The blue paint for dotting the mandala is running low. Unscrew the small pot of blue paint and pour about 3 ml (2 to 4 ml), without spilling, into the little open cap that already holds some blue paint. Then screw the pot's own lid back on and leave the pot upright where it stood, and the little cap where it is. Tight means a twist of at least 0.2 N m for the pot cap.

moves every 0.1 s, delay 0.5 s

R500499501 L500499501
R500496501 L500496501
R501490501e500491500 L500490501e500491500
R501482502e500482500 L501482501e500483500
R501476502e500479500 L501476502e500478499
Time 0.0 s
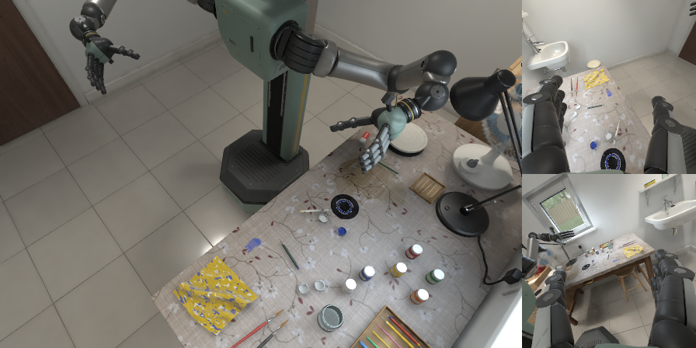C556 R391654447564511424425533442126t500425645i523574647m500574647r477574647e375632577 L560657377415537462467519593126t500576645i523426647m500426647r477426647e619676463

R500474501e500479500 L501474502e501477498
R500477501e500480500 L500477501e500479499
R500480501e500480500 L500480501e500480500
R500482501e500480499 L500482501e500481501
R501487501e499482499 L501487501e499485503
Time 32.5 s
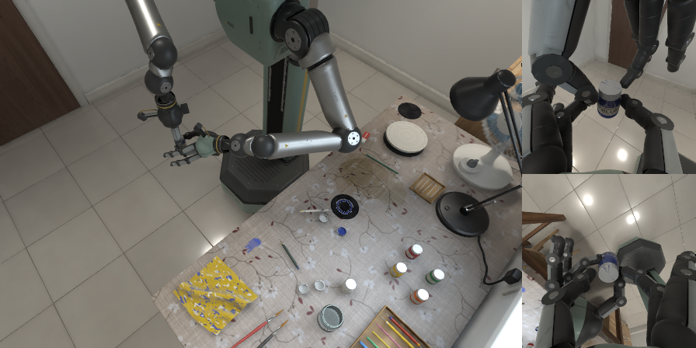C556 R432701420500600500478500598036t500472645i523598633m500526647r477602629e408605488 L434709420410531529531500595027t500523644i523422645m500479646r477422645e572694415

Rt500505500m500495500
Rt500508500m500491500
Rt500511500m500490500
Rt500503499m500494498r500499501
Rt500507497i500502499m500487495r500495504
Rt500512495i500498501m500479491r500494505
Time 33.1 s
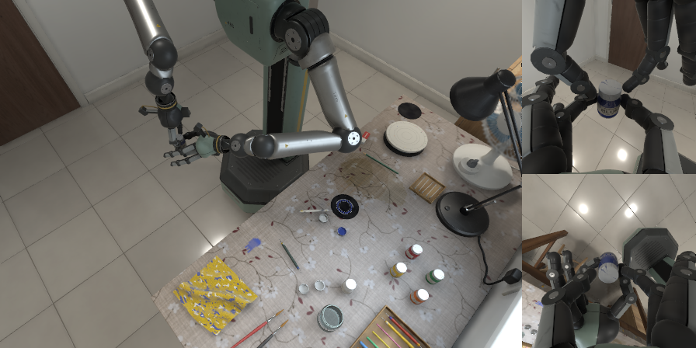C556 R432701420500600500500500600035t500472645i523598633m500525647r477602629e408607487 L434709420410531529531500595027t500523644i523422645m500479646r477422645e572694415

Rt500514495i500495504m500479491r500494505
Rt500515495i500494505m500478491r500494505
Ri500493505r500494505
Ri500494504r500493505
Rr500493504
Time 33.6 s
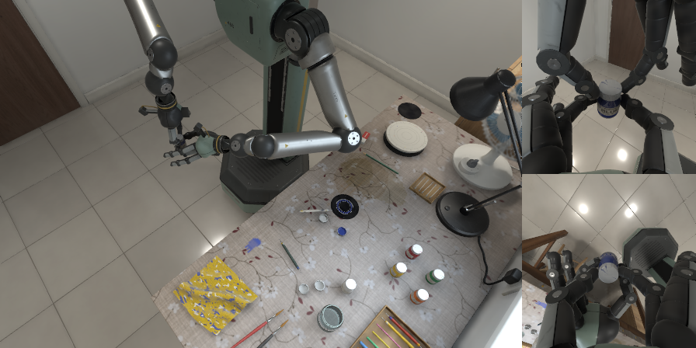C556 R432701420500600500500500600025t500477645i523599633m500520646r477600631e408607487 L434709419409531529531500595027t500523644i523422645m500479646r477422645e572694415

R500499501500498500500
R500499501499486500500i500503498r500495503
R500499501499472500500r500493504
R500499502500460500500
R500498501500454500500
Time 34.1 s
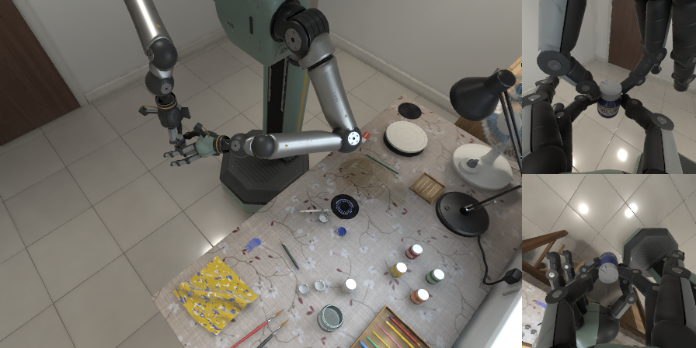C556 R432701420500600500500500600024t500477645i523587641m500519646r477591638e408607487 L434709420409531529531500595027t500523644i523422645m500479646r477422645e572694415

R500498501500452500500
R500499501499452499500r500498501
R500499501499451499500
R500499502500451500500
R501498501500451500500
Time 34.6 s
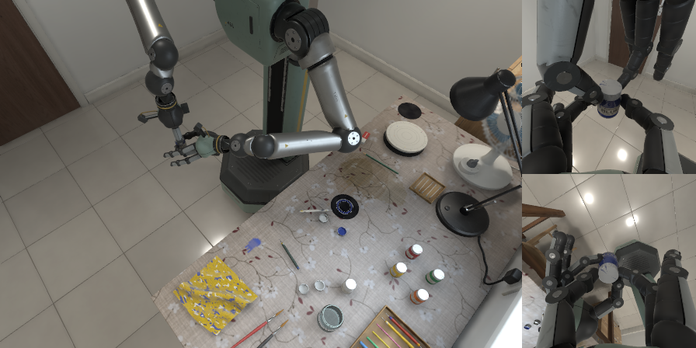C556 R432701420500600500454500589024t500478645i523586642m500519646r477582644e409604487 L434709420410531529531500595027t500523644i523422645m500479646r477422645e572694415

R501498501499452500500
R500499502499456500500
R500499502500462500500
R500499501500478500500
R500499501500492500500
